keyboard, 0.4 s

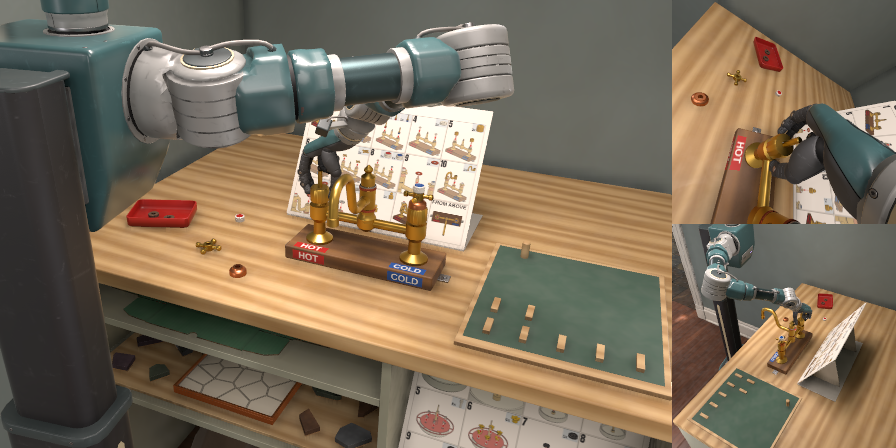R -21 510 1172, 1 100 -1, -75 2 67, 42, tips 15 18 125, 24 75 126, 7 75 125, -10 40 66, -21 39 59. Base. Camera 1512, 1 45 89, 100 -2 0

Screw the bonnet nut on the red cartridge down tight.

> a1 r1 w1 q40 j1
